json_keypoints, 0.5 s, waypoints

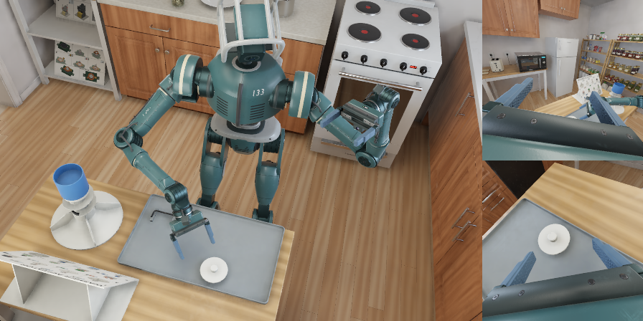R 561 -59 98, 50 45 -74, 67 -74 0, 110. L 376 329 578, 78 -62 -7, -62 -76 -17, 110. Base. Camera 1240 172 1394, -65 -9 -76, -18 98 4
{"right": {"points": [501.1, -113.3, 187.1, 517.0, -10.9, 98.3, 604.1, -107.2, 97.8]}, "left": {"points": [281.9, 403.0, 586.5, 335.2, 278.9, 567.0, 416.1, 378.3, 589.0]}, "base": [0.0, 0.0, 0.000]}

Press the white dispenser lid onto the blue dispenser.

{"right": {"points": [507.3, -69.7, 155.7, 515.7, 34.1, 67.6, 609.8, -55.2, 66.8]}, "left": {"points": [282.2, 403.0, 586.6, 335.4, 278.9, 567.2, 416.4, 378.2, 589.2]}, "base": [-0.1, 0.0, 0.000]}
